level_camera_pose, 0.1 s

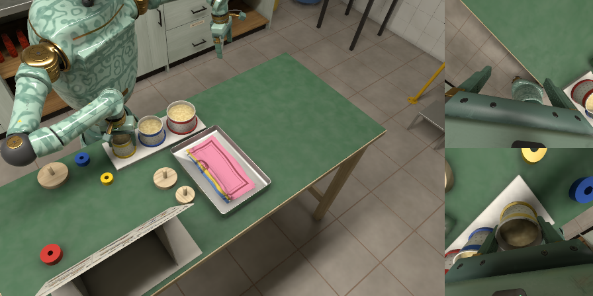R -314 1004 774, -1 100 0, -99 -1 -11, 73. L 53 889 1203, 17 98 -6, -34 0 -94, 110. Base. Camera 1905, 4 80 60, 100 -5 0
R421751443499600500401499489073 L513722551517598494466500406110 B500500500

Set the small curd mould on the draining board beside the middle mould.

R421752444499600500401499489067
